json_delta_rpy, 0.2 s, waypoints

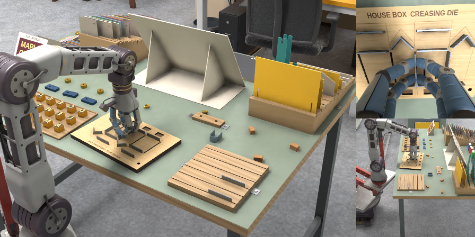R 640 136 871, 0 1 -100, -33 95 1, 0, tips 18 -7 146, 18 7 146, -18 7 146, -18 -6 146. Base. Camera 124 -1143 1758, 41 74 -53, 87 -50 -3

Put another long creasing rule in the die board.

{"arm": {"position": {"x": 0.0, "y": 0.0, "z": 0.2}, "thumb": {"thumb_x": 0.0, "thumb_y": -1.1, "thumb_z": 0.1}, "index": {"index_x": 0.0, "index_y": 1.1, "index_z": 0.0}, "middle": {"middle_x": 0.0, "middle_y": 1.0, "middle_z": 0.0}, "ring": {"ring_x": 0.0, "ring_y": -1.1, "ring_z": 0.0}}, "base": {"forward": -0.1, "left": 0.1, "turn_left": 0.0}}
